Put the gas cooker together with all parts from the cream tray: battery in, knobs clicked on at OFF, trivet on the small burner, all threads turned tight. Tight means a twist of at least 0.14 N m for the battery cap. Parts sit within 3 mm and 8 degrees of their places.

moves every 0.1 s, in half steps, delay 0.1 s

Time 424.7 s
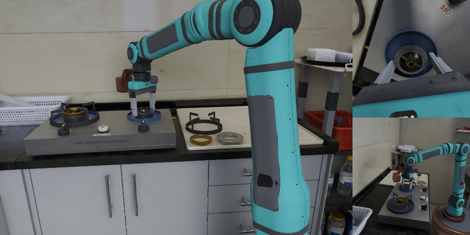C517 R465574513501600500438500422089

R562430505500494500500
R605444509500490500500
R635460511500488500500
R653480514500486500500
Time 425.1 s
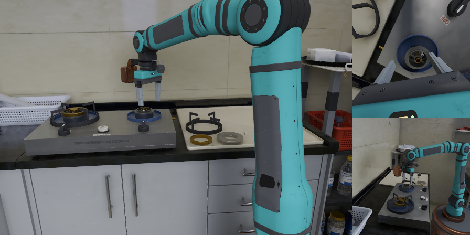C517 R474564514500600500440500420089

R661494514500486500460
R663504515500486500460
R663510515502486500460
R663514515502484498500
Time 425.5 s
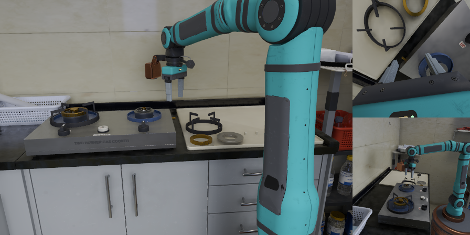C517 R504563517499600500448500415051

R663518515502484498500
R661522516500484498500
R661524516500486498500
R661526516500486498500
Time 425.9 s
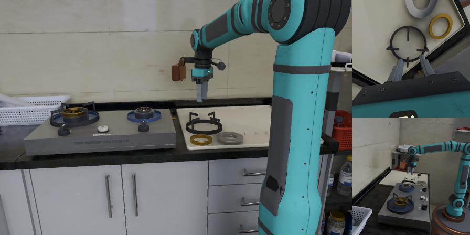C517 R528566520499600500455500411043

R661528516500486498500
R661528516500484498500
R659530516500484498500
R659532516502486498500
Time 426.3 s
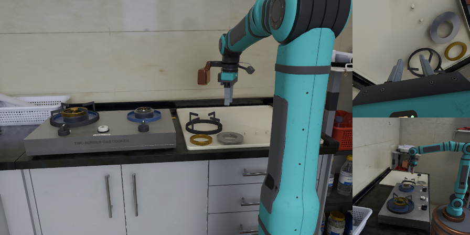C517 R555570522499600500463500407043

R659534516502486498500
R659536516502486498500
R659538516500486498500
R659538516500486498500
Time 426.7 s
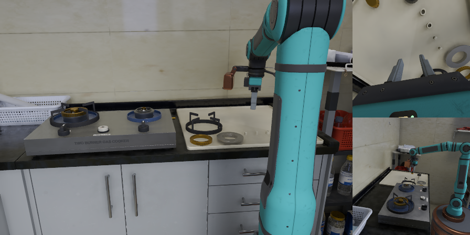C517 R585577526499600501472500404043

R655538514500486498500
R641538513500486498500
R621534512500488498500
R589530509500492496500
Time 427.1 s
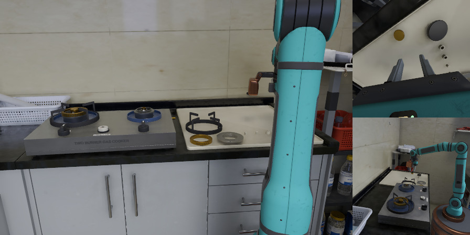C517 R610583528499600500480500402043

R560524507500494496500
R532514502
hold
hold
